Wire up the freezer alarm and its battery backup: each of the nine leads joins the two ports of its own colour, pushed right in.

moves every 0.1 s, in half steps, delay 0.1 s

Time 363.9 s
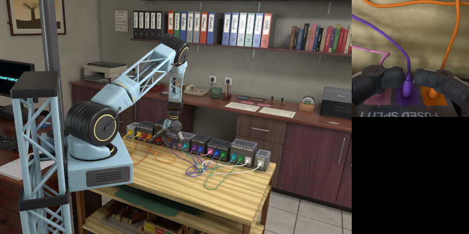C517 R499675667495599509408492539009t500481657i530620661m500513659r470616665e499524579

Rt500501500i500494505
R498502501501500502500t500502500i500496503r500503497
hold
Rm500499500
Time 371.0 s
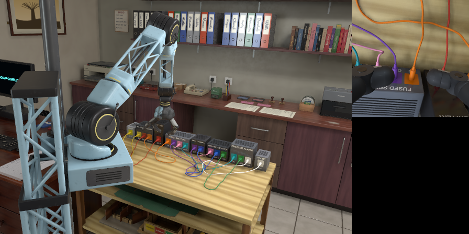C517 R487651658500600510408496538043t500466659i530625656m500533661r470625657e485500570

R418472442492506500500m500507509
R423476446492506500500
R429478453492506502500t500497503
R441484460492506502500t500500501
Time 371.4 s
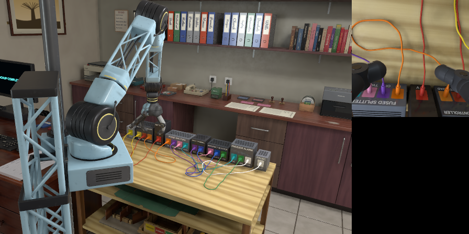C517 R468644645501600504410499543066t500455671i530625656m500544673r470625657e473488565

R451486464494504502500t500501499
R459488472496502501500
R469490479496502501500t500500499
R484496488
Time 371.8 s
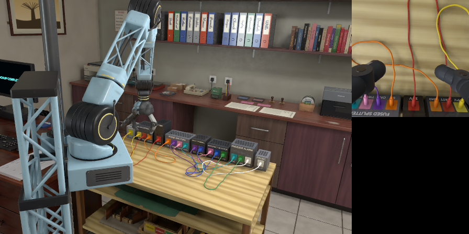C517 R458641639500600501411500545066t500455672i530625656m500544673r470625657e468484563

hold
hold
hold
R500498500
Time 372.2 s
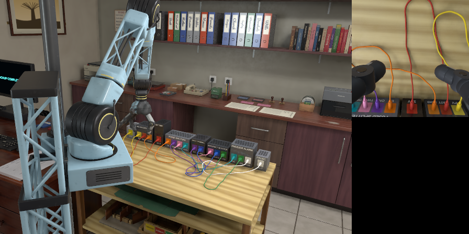C517 R457641638500600500411500546066t500454671i530625656m500544673r470625657e468484563

hold
R500498500
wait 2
R498504517t500504495m500496495
R495512535t500507489m500493489
R491522552502498499500t500510487m500490488
